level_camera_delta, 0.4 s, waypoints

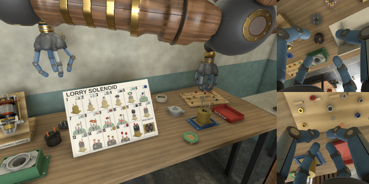R 431 447 967, 0 100 -1, 70 -1 -71, 28, tips 0 -24 179, 25 0 179, 0 24 179, -24 0 179. L -403 231 742, 0 100 0, 79 0 61, 83, tips 0 52 179, 51 0 179, 0 -51 179, -51 0 179. Base. Camera 569, -1 43 90, 100 3 0

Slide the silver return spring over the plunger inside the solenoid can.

R520543559501512501501t500500500i500500500m500500500r500500500 L500500500500500500501t500500500i500500500m500500500r500500500 B500500500
